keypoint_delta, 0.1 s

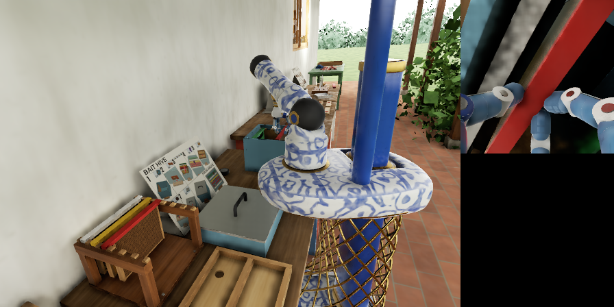R 251 462 1385, 7 100 -2, -92 7 39, 17, tips 0 -21 146, 10 10 143, -10 10 143. Base. Camera 649, -3 38 92, 100 8 0

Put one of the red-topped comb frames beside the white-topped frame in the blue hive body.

R500513500487502506513499495t500510495i496494497m504494497 B500500500
